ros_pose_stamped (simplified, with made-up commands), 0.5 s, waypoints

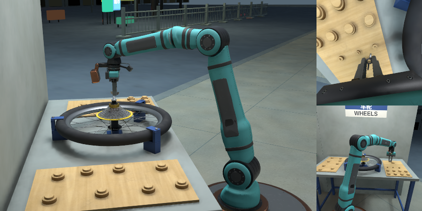R 531 -535 104, 0 0 -100, 25 97 0, 17. Camera 884 1357 601, -29 -92 -28, -95 30 0
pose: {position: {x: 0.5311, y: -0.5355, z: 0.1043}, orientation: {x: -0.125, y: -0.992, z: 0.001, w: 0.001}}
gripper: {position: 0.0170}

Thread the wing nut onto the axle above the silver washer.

pose: {position: {x: 0.5505, y: -0.4381, z: 0.1377}, orientation: {x: 0.268, y: -0.964, z: -0.003, w: 0.002}}
gripper: {position: 0.0089}
